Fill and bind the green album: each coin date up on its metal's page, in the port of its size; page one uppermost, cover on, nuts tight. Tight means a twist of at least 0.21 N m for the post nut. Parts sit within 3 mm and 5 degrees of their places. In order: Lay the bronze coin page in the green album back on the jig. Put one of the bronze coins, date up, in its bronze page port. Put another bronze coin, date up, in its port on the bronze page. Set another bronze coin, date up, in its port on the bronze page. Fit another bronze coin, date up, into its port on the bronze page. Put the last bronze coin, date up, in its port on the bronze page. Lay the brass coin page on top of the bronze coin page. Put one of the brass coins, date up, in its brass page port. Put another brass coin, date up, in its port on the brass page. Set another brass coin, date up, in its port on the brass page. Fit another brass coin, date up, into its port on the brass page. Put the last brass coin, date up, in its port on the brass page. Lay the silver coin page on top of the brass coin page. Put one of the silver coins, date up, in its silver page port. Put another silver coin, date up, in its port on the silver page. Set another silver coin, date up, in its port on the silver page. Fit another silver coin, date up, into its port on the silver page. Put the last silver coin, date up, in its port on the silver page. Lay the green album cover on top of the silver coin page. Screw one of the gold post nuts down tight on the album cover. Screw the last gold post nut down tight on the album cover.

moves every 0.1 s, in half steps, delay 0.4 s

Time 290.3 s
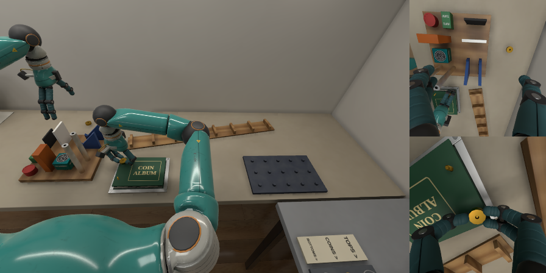C543 R425655372501600499409501541021t500477629i512516631m488516630e498605364 L368608404500600500495500600126t500583640i512418642m488418642e341569336

R498500501501612502500t500504499i500496499m500497500
R498500501500612500500
R500500500500612500500
R500500500502612499500t500505498i500495498m500497499
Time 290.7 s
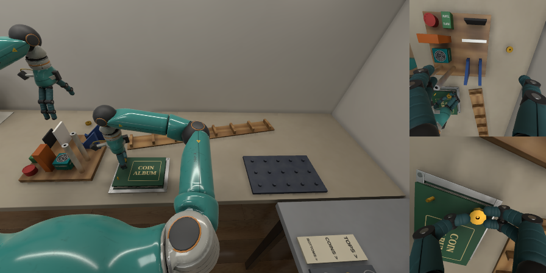C543 R425655372501600499465501594020t500480629i512517630m488516629e498605364 L368608404500600500495500600126t500583640i512418642m488418642e341569336

R500502500500612500500t500506498m500496498
R498500501500612500500i500494498
R498500501500612500500m500495498
R498502501500612500500t500506497
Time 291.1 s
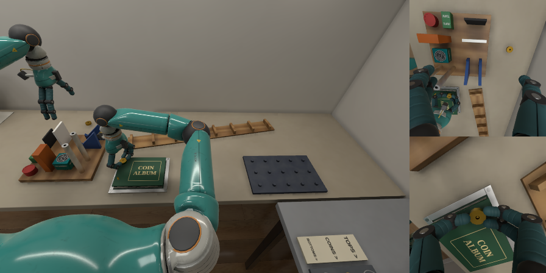C543 R425654372500600499545501589019t500480629i512517630m488516630e499604364 L368608404500600500495500600126t500583640i512418642m488418642e341569336

R498502501500612500500i500494497
R498502501500612500500
R498502501502614499500
R500502500502614499500e500492500
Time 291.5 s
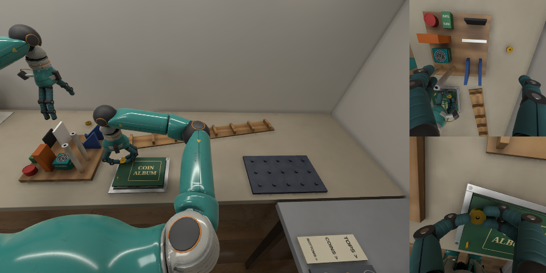C543 R425654372500600499596500528019t500480629i512517631m488516630e499604364 L368608404500600500495500600126t500583640i512418642m488418642e341569336

R500502500500612500500
R498500501500612500500
R498500501500612500500t500505498i500495498m500496498
R500500500501612502500i500494498m500495498
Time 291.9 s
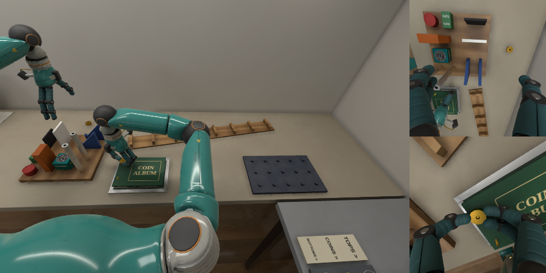C543 R425655371500600499586499449019t500480629i512517631m488516630e498604364 L368608404500600500495500600126t500583640i512418642m488418642e341569336

R500502500501612502500i500494497m500495497
R500502500500612500500
R500502500499612498500
R500500500502612499500
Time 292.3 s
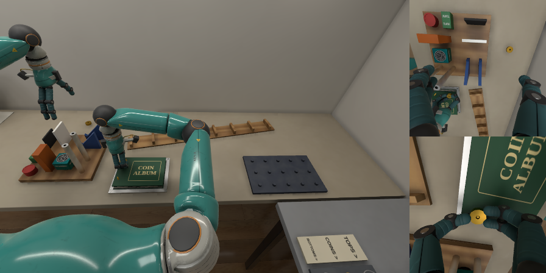C543 R425655372500600499521499402019t500480629i512517631m488516630e498603364 L368608404500600500495500600126t500583640i512418642m488418642e341569336

R500500500502612499500t500504498i500496498m500497498
R500500500500606500500t500503499m500497499
R500500500500568500500t500501500i500499500m500499500
R500500500500528500500t500499500i500501500m500501500
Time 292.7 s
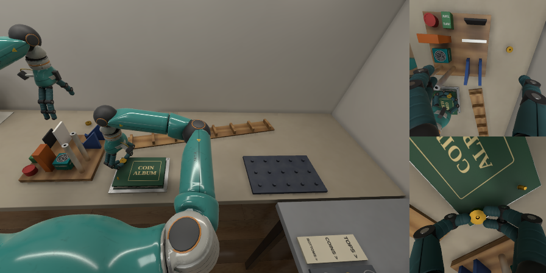C543 R425655371500600499442499418019t500480629i512517630m488516630e499603364 L368608404500600500495500600126t500583640i512418642m488418642e341569336

Rt500498500i500502500m500502500
Rt500497500i500504500m500504500
R500502500500500500500t500496500i500505500m500505500
Rm500505500
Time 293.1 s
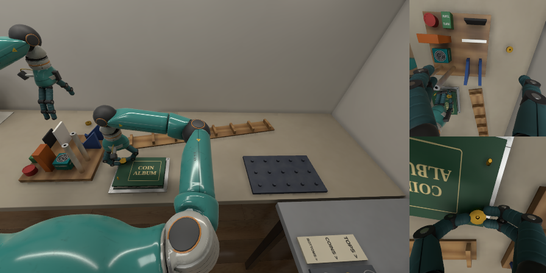C543 R425655372500600499403500474019t500480629i512517631m488516630e499603364 L368608404500600500495500600126t500583640i512418642m488418642e341569336

R500500500t500499500i500503500
R500500500500492500500m500502500
R500500500500454500500
R500500500500414500500
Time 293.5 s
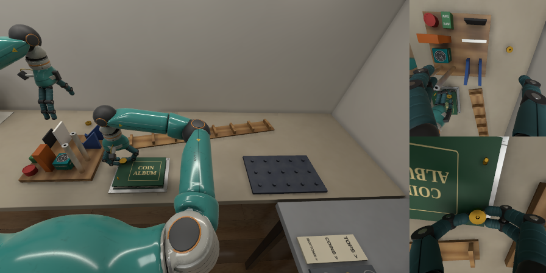C543 R425655372500600499403500477026t500477630i512521631m488520630e499603364 L368608404500600500495500600126t500583640i512418642m488418642e341569336

R500500500500392500500
R500500500500388500500
R500500500500388500500
R500500500500388500500
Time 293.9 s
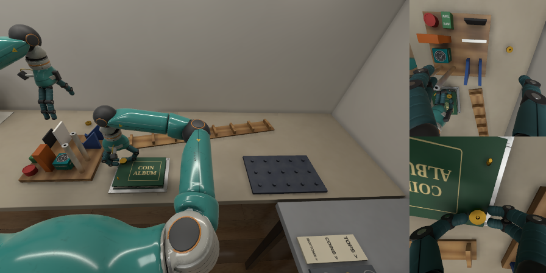C543 R425655372500600499407500464030t500475629i512523631m488523630e499603364 L368608404500600500495500600126t500583640i512418642m488418642e341569336

R500500500499388498500
R498498501499386498500
R498498501500386500500
R500500500498388501500
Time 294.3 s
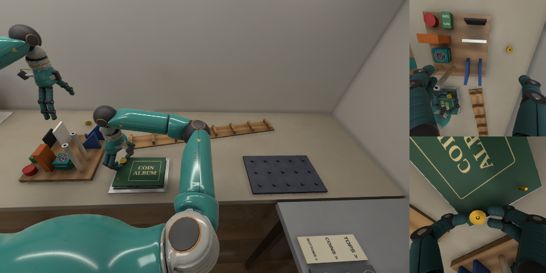C543 R425655372500600499461500408030t500475630i512523631m488523630e499604364 L368608404500600500495500600126t500583640i512418642m488418642e341569336

R502500499498388501500
R500500500500388500500
R500500500500388500500
R500500500500388500500
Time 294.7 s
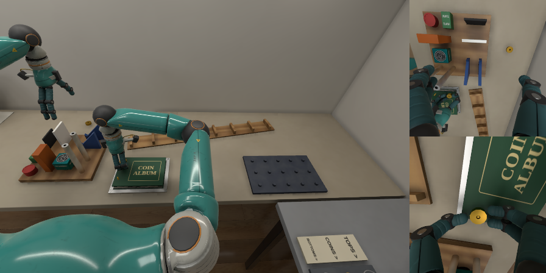C543 R425655372500600499542499409030t500475630i512523631m488523630e498604364 L368608404500600500495500600126t500583640i512418642m488418642e341569336

R500500500500388500500
R501500502500388500500
R500500500500388500500
R500500500500388500500
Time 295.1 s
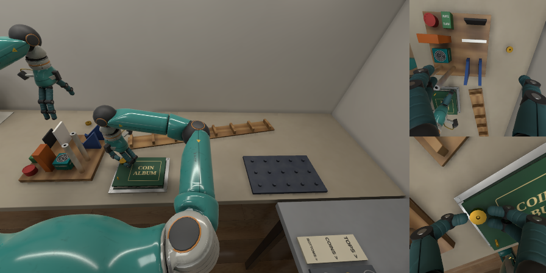C543 R425655372500600499595499469030t500475630i512523631m488523630e499604364 L368608404500600500495500600126t500583640i512418642m488418642e341569336

R500500500500388500500
R500500500499388498500
R500500500499386498500
R500500500498386501500
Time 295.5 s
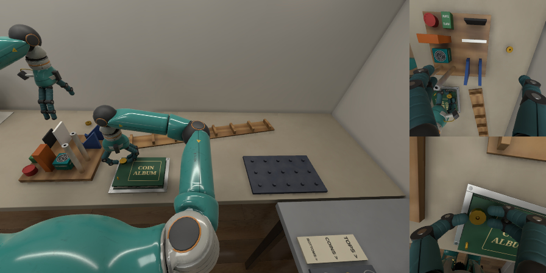C543 R425655372500600499588500548030t500475630i512523631m488523630e499605364 L368608404500600500495500600126t500583640i512418642m488418642e341569336

R500500500498388501500
R500500500500388500500t500505500i500496500m500496500
R500500500500388500500t500506500i500495500m500495500
R500500500500388500500i500495500
